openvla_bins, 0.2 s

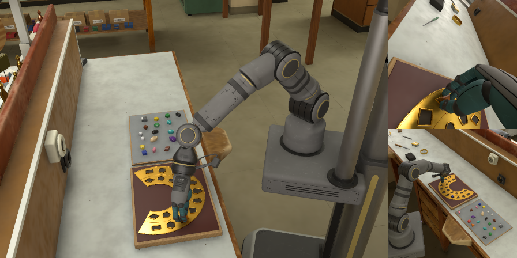R -29 232 1030, 4 83 56, -35 53 -77, 6, tips 13 28 105, 20 47 106, 6 46 105. Base. Camera 808, -3 -82 -57

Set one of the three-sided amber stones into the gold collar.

128 128 128 128 128 128 0 128 126 129 128 128 128 127 129 129 128 128 128
